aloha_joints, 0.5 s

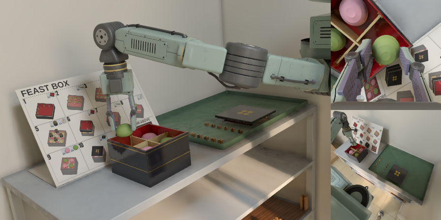R joints -90 104 81 75 -102 -102 -125, 594 456 148, 0 0 -100, 68 73 0, 44. Torso joints 618. Base. Camera -222 1027 458, 71 -64 -28, -69 -72 -10
[-1.575, 1.822, 1.414, 1.315, -1.783, -1.784, -2.173, 0.37, 0.618, 0.000, 0.000, 0.000]

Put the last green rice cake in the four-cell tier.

[-1.595, 1.768, 1.434, 1.372, -1.744, -1.743, -2.195, 0.36, 0.618, 0.000, 0.000, 0.000]
